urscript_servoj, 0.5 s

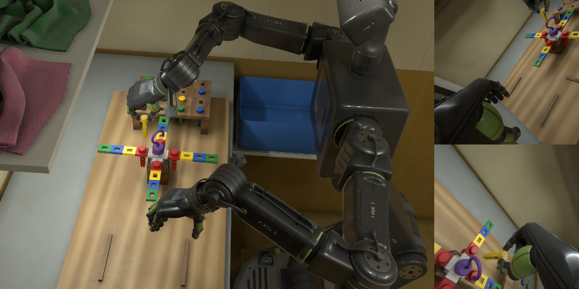R joints 98 9 -90 83 57 -96 66, 562 -19 219, 0 -31 -95, 100 -1 1, 9, tips 15 30 124, 15 62 125, 6 44 66, -10 41 59, -22 40 54. L joints 97 84 -82 113 93 -67 4, 437 355 230, 0 2 -100, -90 44 1, 66, tips 15 -6 124, 21 -87 125, 4 -87 125, -13 -87 121, -27 -87 110. Torso joints 431. Base. Camera 388 1103 1161, -2 -74 -67, -100 -3 6
servoj([1.7183, 0.1586, -1.5762, 1.4429, 0.9968, -1.6699, 1.1444]) # right
rq_move(232) # right
set_thumb([0.015, 0.030, 0.124]) # right
set_index([0.015, 0.062, 0.125]) # right
set_middle([0.006, 0.044, 0.066]) # right
set_ring([-0.010, 0.041, 0.059]) # right
set_little([-0.022, 0.040, 0.054]) # right
servoj([1.6866, 1.4730, -1.4254, 1.9803, 1.6252, -1.1667, 0.0704]) # left
rq_move(80) # left
set_thumb([0.015, -0.006, 0.124]) # left
set_index([0.021, -0.087, 0.125]) # left
set_middle([0.004, -0.087, 0.125]) # left
set_ring([-0.013, -0.087, 0.121]) # left
set_little([-0.027, -0.087, 0.110]) # left
set_torso([0.431])
set_base([0.000, 0.000, 0.0000])

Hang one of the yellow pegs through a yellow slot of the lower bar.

servoj([1.6862, -0.1388, -1.5880, 1.2039, 0.9681, -1.6926, 1.2109]) # right
rq_move(255) # right
set_thumb([0.015, 0.036, 0.122]) # right
set_index([0.016, 0.056, 0.124]) # right
set_middle([0.006, 0.044, 0.064]) # right
set_ring([-0.010, 0.042, 0.057]) # right
set_little([-0.021, 0.041, 0.052]) # right
servoj([1.6839, 1.4723, -1.4280, 1.9856, 1.6198, -1.1619, 0.0761]) # left
set_thumb([0.015, -0.006, 0.125]) # left
set_little([-0.027, -0.090, 0.109]) # left
set_torso([0.433])
set_base([0.000, 0.000, 0.0002])
